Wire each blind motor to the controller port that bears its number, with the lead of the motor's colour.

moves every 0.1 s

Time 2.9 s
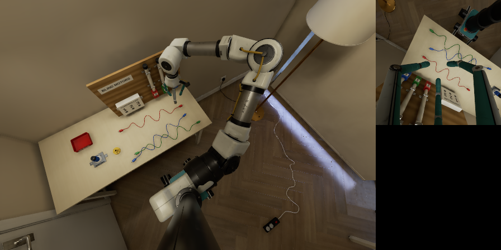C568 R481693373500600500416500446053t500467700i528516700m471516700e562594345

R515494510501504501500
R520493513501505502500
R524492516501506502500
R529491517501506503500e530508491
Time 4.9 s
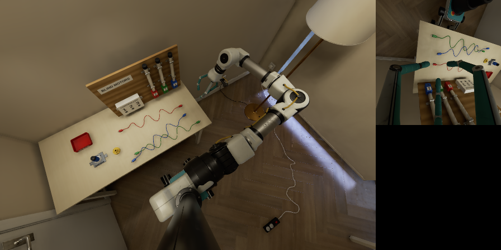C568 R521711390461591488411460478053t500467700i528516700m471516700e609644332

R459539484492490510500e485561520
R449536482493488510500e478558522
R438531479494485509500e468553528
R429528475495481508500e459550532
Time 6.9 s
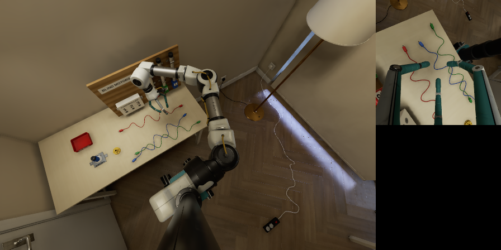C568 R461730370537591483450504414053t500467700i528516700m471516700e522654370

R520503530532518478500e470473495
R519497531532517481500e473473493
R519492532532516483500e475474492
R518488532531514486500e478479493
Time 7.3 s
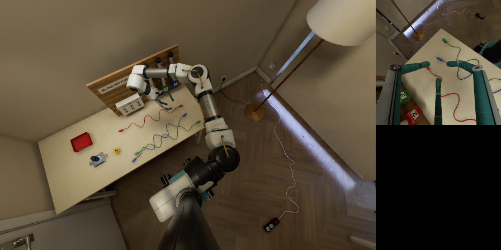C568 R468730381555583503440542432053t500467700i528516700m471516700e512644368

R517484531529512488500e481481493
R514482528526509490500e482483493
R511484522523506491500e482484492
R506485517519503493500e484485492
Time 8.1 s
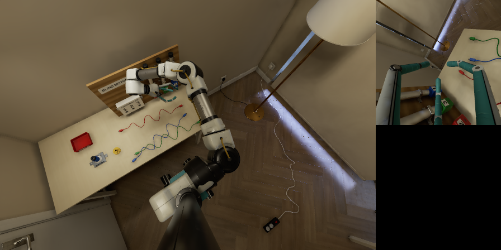C568 R476719399574560532446580474053t500467700i528516700m471516700e501634363

R500495502504499498500
hold
hold
hold
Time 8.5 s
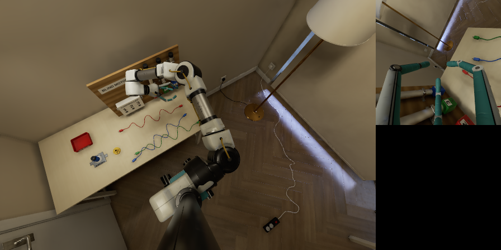C568 R477718400574557534448582476053t500467700i528516700m471516700e500633362

R499499498
R499502498e501507501
R499507498e502515503
R500514498e503522504
R500521499e502527504
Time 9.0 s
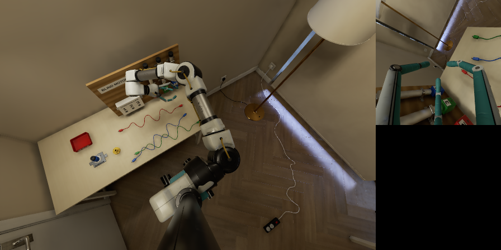C568 R477719399574558534448582476053t500467700i528516700m471516700e501634363

R500527499e501532504
R500531499e501536505
R500527498e502533505
R500526498e502532505
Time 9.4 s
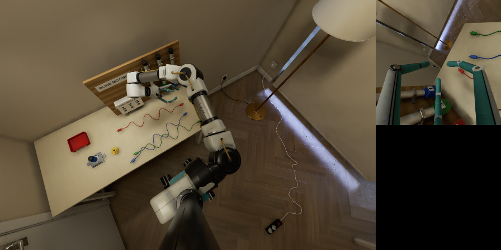C568 R478721398574558534448582476053t500467700i528516700m471516700e503637362

R500526498e501532505
R500528499e501533506
R500529499e500534507
R500529499e501534507
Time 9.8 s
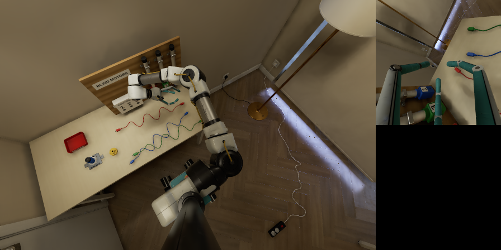C568 R480721394574558534448582476053t500467700i528516700m471516700e506638360

R500528498500500499500e501534507
R500527498e500533507
R500525499e501531508
R499526499e502531508
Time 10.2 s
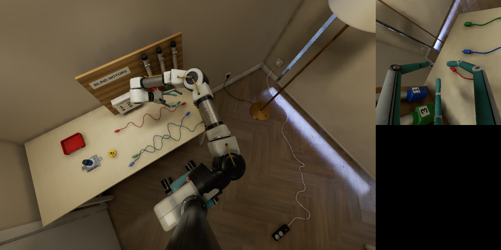C568 R484721389575557534448582476053t500467700i528516700m471516700e509639358

R499526498e501530508
R500525498e500528508
R500524499500500500500e500525508
R500524498e499525508
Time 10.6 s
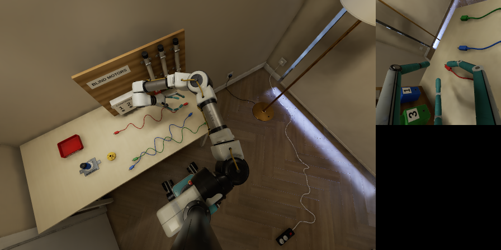C568 R488721382575557534448582476053t500467700i528516700m471516700e514639354

R500524498e499524508
R500522499e499522508
R500519499e499521509
R500515499e501519509
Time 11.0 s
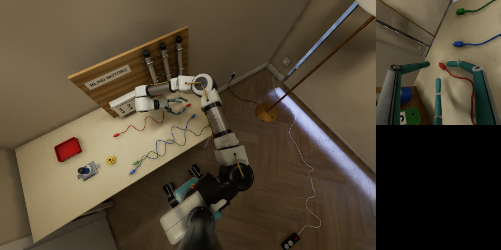C568 R493720375574557534448582475053t500467700i528516700m471516700e519637349

R500509498
R500502498
hold
hold
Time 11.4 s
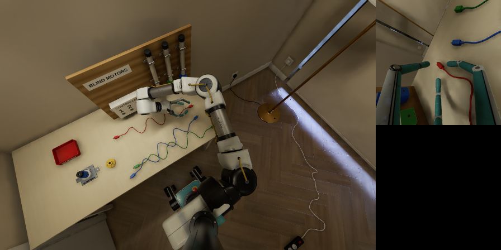C568 R496717370574557534448582476053t500467700i528516700m471516700e522635346

hold
hold
hold
R505501501501500501500t500504500i496498500m504498500e502495500
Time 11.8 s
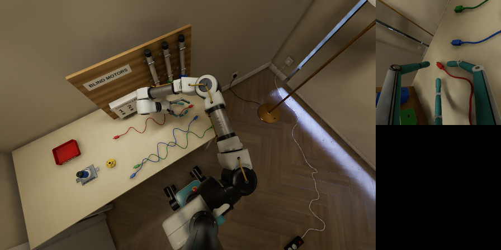C568 R496718370575557534448582475053t500467700i528516700m471516700e522636346

R510504504t500505500m505498500e504492500
R515506506t500505500i496497500m505498500e508493501
R516507506500499500500t500505500i496497500m504498500
R514508505t500505500i496497500m504497500
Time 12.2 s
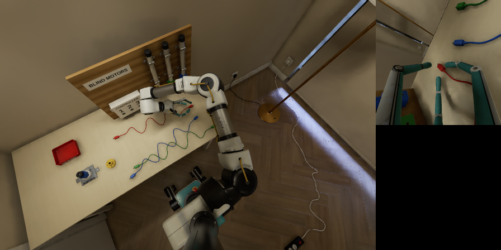C568 R501719372574557535448582476042t500473700i524513700m476514700e524633346

R511509504t500505500i495498500m504497500
R507509502t500505500i495498500m504497500
R503509501t500505500i496498500m504498500
R501507500t500505500i496497500m504498500
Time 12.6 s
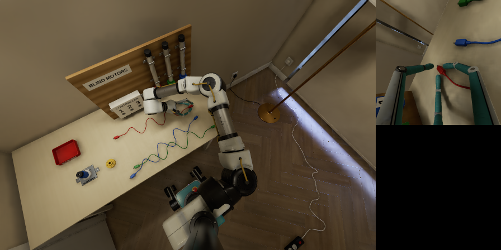C568 R503723373574557535448582475028t500480700i518510699m482510699e526634347

R500507499t500505500i496497500m504498500
R500505499t500505500i496497500m504498500
R500504498t500505500i496498500m504498500
Rt500505500i495499500m505499500
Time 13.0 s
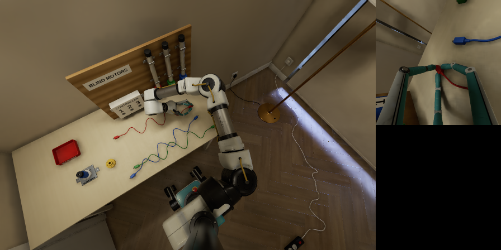C568 R503725374574557535448582476016t500486700i513506699m486506699e526636347

Rt500505500i495499500m505499500
Rt500505500i500502500m500502500
Rt500504498i494499498m506499498
Rt500508497i489496496m512496496
Rt500511495i484493494m516493494
R500500499
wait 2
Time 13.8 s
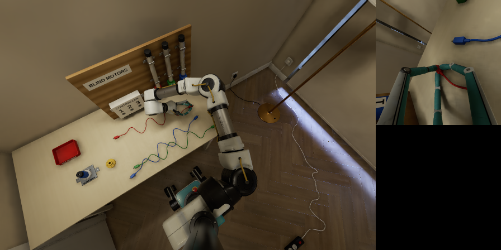C568 R503725374574557535448582476010t500491699i511504699m488504699e526636347

R498492498
R495483496500499500500
R488469493501492500500
R482460490501483500500
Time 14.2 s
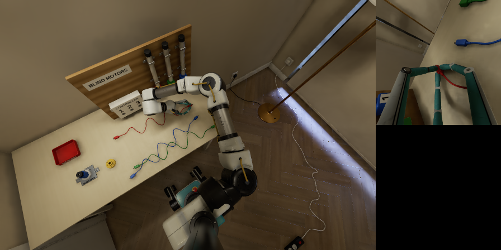C568 R501719373572557539449582473009t500492698i511504699m488504699e526633346

R479461489501474500500
R480469490501470500500
R481478491501468499500t500507498i484494494m516494494
R482482492502468499500
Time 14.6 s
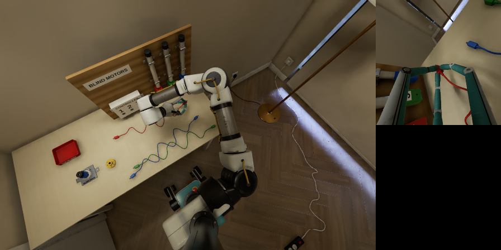C568 R493709372554557562462582458009t500492698i511505699m488505699e527622344

R482485492502467499500e512475493
R483487493501467500500e516475493
R483489493501467499500
R483490494501467500500
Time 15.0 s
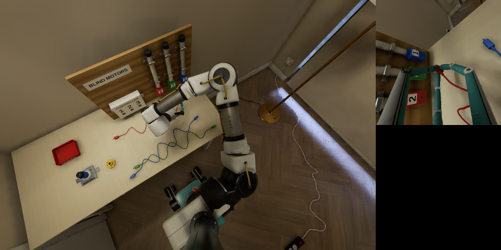C568 R485705371526555579481583448009t500492698i511505699m488505699e532613341

R483493494501467500500
R484495496501467500500
R484497496501467499500
R483499496501467499500e548505504
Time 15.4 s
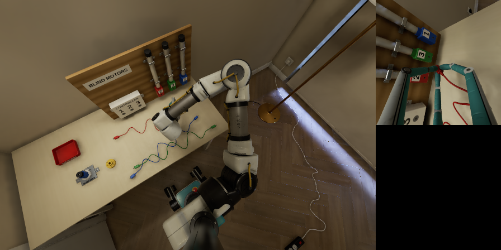C568 R477703370494554584502584446009t500492698i511505699m488505699e543609341

R483500497501467500500e555511504
R482502499501468500500e560519505
R481503503501470500500m517495494e558524503
R480505508502474500500e554530504
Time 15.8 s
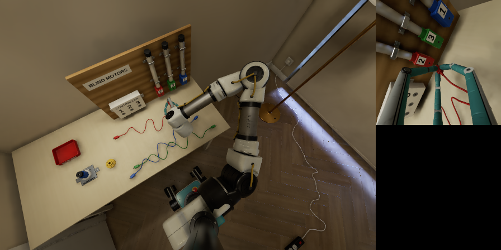C568 R469704370464554577522584451009t500492698i511505699m488505699e560613342

R482507514501483500500e537532505
R485507516501491501500e522530506
R490505512e509521505
hold
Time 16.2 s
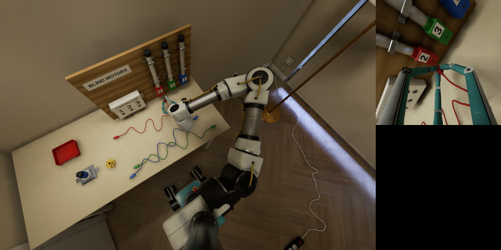C568 R463708375456553573527585455009t500492698i511505699m488505699e569623343

Ri483495494m516495494
hold
hold
hold
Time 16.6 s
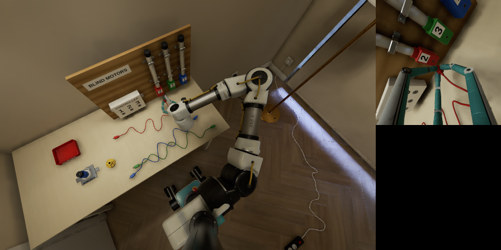C568 R463708376455552573527585455009t500492698i511505699m488505699e569624344

hold
R498499502t500511496i476490489m524490490
R495500506t500513495i474489488m526489489
R493501510500500499500i473489488m526489488
R493501510
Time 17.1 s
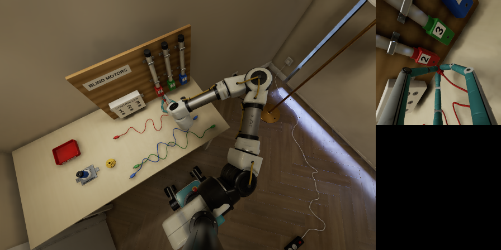C568 R462708378456553572527585455008t500493698i510505699m488505699e568624344

R494500509m527489488
R495499507
R495499506
R495498506
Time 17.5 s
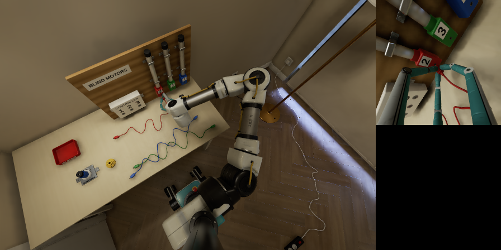C568 R460708381456553572528585455008t500493698i510505699m489505699e567625345

R496498506
R496498505
R496498506e500499499
R496498506t500510496i474490488m526490489e500497499
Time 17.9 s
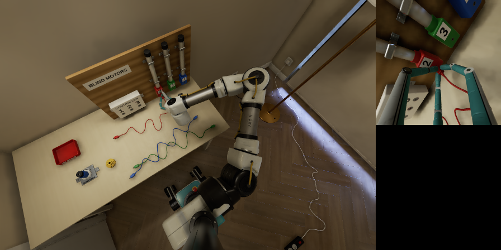C568 R459708383456553572528585455008t500494697i510506699m489506699e566624345

R496498506500500500500
hold
hold
Rt500508498
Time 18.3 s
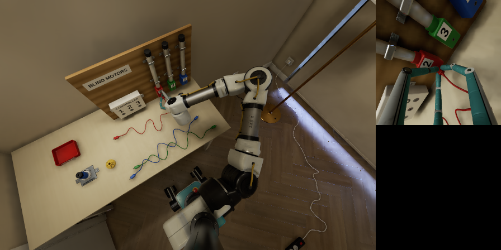C568 R459707382456554572528584454008t500495697i510507699m489507699e567622344

hold
Rt500507498
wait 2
R497498504
hold
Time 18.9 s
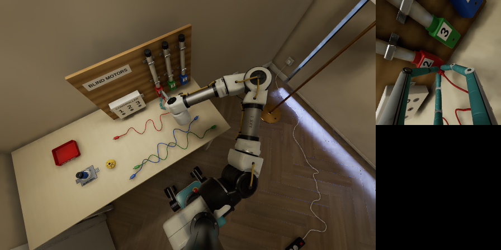C568 R459707382456554572528584454008t500495697i510507699m489507699e567622344

hold
hold
R498499501t500506498i476489489m524490489
R500499499t500503499i489495496m511495496
R500500498t500499500i500500501m500500501
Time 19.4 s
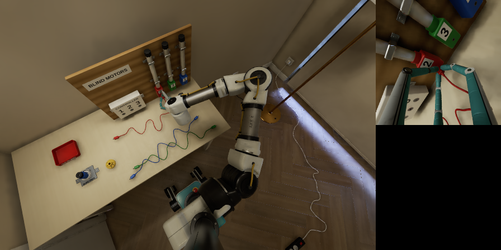C568 R459707382456554572528584454008t500495697i511507699m488507699e567622344

R501500497i501501500m499501500
R503501494499500499500t500499500i501501500m499501500
R504502490498500499500t500498500i501501499m499501499
R505504489497500498500t500496500i503502500m498502500
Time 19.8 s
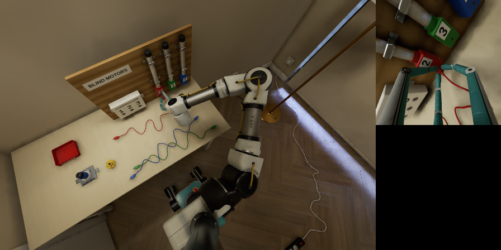C568 R460707381456554572528584454013t500492698i513508699m486508699e568622343

R505506489497500498500t500486501i508505500m492505500
Rt500484501m493504501
Rt500485501i504502500m496502500
Rt500496500
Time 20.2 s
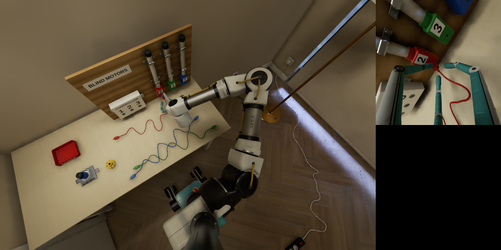C568 R462709378457557570530582452036t500474699i520512699m479512699e568623343

Rt500502500
hold
Ri495497501m505497501
Ri496497502m504497502
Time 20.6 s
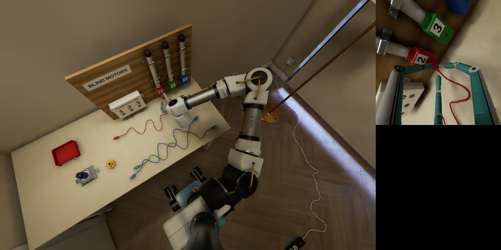C568 R462709378457557570530582451033t500476699i519512699m481512699e568623343

Ri496497502m504497502
Ri494496500m506496500
Ri493496499m508496499
Ri492495499m508495499
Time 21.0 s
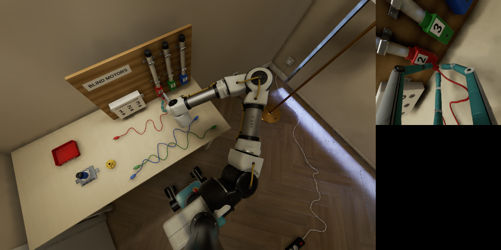C568 R462709378457557570530582451022t500476699i512507700m488507701e568623343

Ri494496499m506496499
hold
hold
Ri497499499m503499499
Ri496498499m504498499
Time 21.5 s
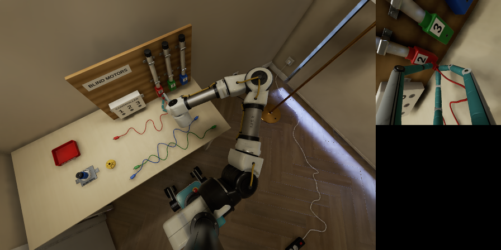C568 R462709378457557570530582451013t500476699i507504700m493504700e568623343

Ri495498499m505498499
Ri495497499m506498498
hold
hold
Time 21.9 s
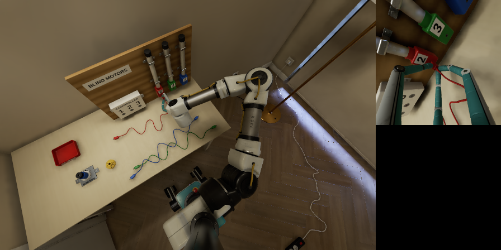C568 R462709378457557570530582451011t500476699i505503700m495503700e568623343

hold
Ri499500500m499500500
R499498499t500504501
R499497500
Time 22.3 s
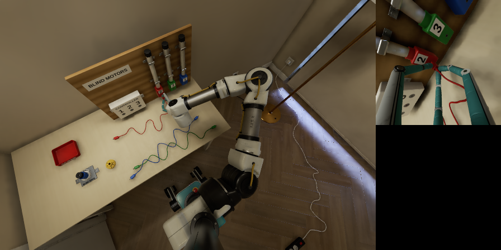C568 R462709378457557570530582451011t500477699i505503700m494504700e568623343

R499497500t500504500i500499500
R498496501i498498499m502498499
R497496503t500505498i493494497m508495497
R496496505t500509497i487490494m513491494
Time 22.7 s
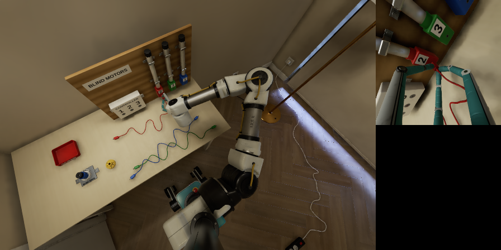C568 R462709378457557570530582451010t500480699i504505700m494505700e568622343

R495495507t500510497i485488493m515489493e499499500
R494494509i486489493m514490493e498498500
R494494511e497498500
R493495511t500507498
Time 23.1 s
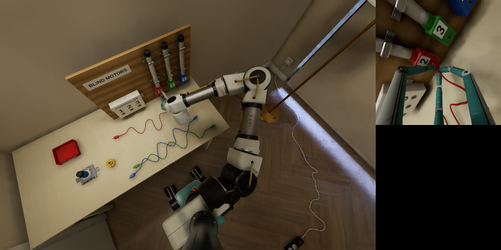C568 R459710381457558570530582451008t500485698i503507699m495507699e566623345

R493495511
R493494510
hold
hold
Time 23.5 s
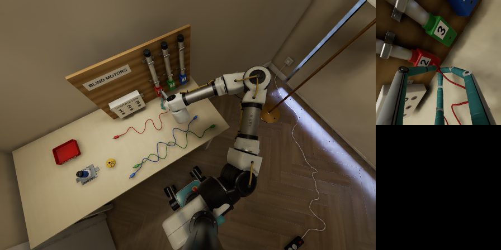C568 R459709382458558569531581450009t500488697i503510699m495510699e566623345

R498499501i486486494m514486494
R501503495t500497501i495491497m505491497
R502504494t500486502i512501500m489501500
R501502494t500481502i524508500m478508500
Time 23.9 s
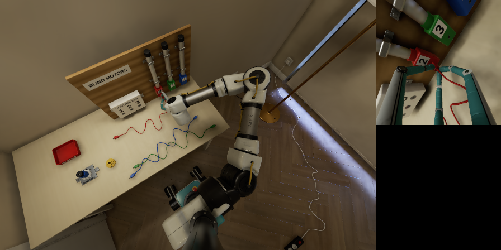C568 R460710381457557570530582451016t500479699i508507699m491507699e567624345

R503499492t500483502i526511501m475511501
R506496489i516507500m485507500e505498498
R509488485t500498500e510493495
R509480479500499500500
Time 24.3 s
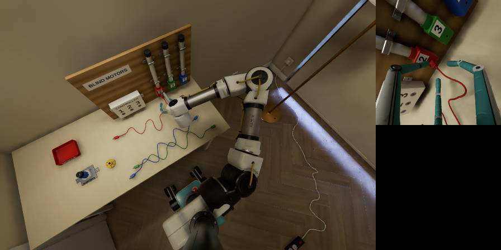C568 R463708376457557570530582452054t500466700i529517699m471517699e569622343

R499474469500492500500
R486474460500483500500e517489491
R470483457500475500500e512500496
R459493460500471500500e507508501
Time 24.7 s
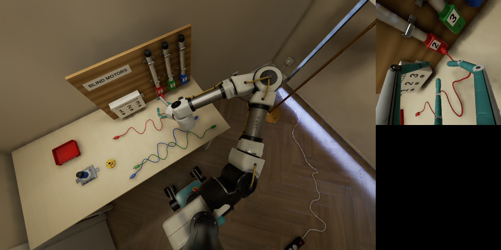C568 R456701364444557560539582458054t500467700i529517699m471517699e573618341

R453501464500469500500e499510504
R450503467500468500500e492504504
R449503467500468500500e483499504
R449504466500468500500e477499505
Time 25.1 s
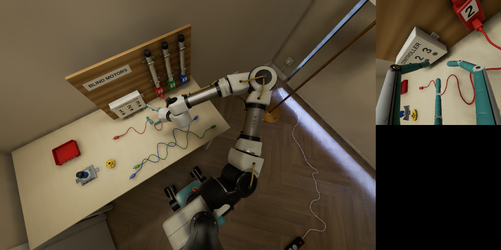C568 R438702351427558536552582475054t500467700i529517699m471517699e569620342

R448505467500468501500e467490503
R447505467500467501500e451474497
R446504467500467501500e428450484
R445503468500468501500e406438469
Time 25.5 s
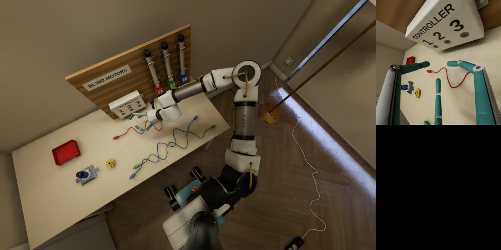C568 R421705339419558509557582494054t500467700i529517699m471517699e553612342

R445504469500469501500e399448463
R447509468500469500500e406472467
R454519470500473499500e424502481
R462528475500480500500e442522494
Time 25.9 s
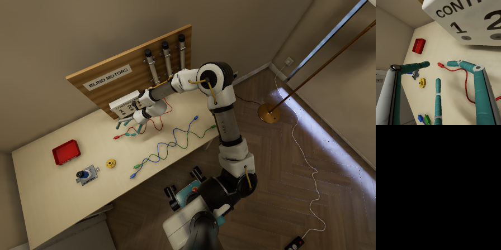C568 R402709327421558478555582516054t500467700i529517699m471517699e522600332

R474530484500489500500e462529503
R485526491
R493516495
hold
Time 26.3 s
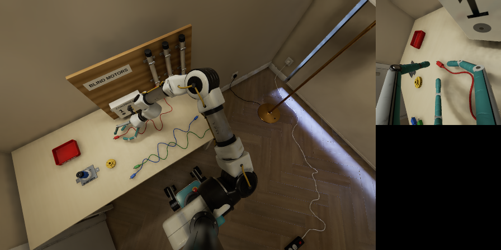C568 R397717323423558473554582520054t500467700i529517699m471517699e512608332

R499502499500500500500
R500499499
hold
R499499498t500503500i498499500m502499500
R493501496t500505500i496498500m504498500
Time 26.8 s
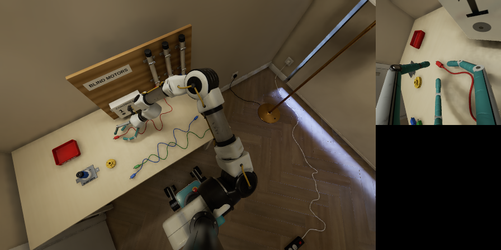C568 R397718323423557472554582520054t500467700i529517699m471516699e512608332

R487503495500499500500t500505500
R482505494t500505500i496498500m504498500
R481505494t500505500i496498500m504498500
R483507494t500505500i496498500
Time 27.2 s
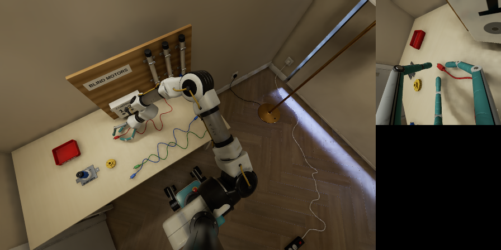C568 R392719321423558472554582520041t500474700i524514699m476514699e507610331

R487507495t500505500i496498500m504498500
R492509496t500505500i496498500
R496508498t500505500i496498500m503498500
R498508498t500505500i497498500m503498500
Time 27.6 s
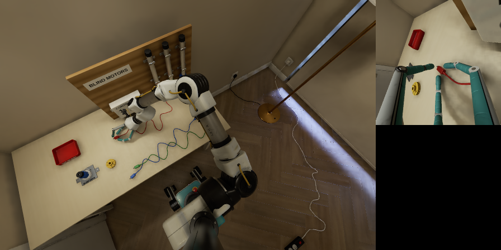C568 R389722321423558472554582520031t500480699i520512699m480512699e504613331

R499506499t500505500i497498500m503498500
R500505499t500505500i497498500m503498500
R500504499t500505500i497498500m503498500
Rt500505500i497498501m503499501
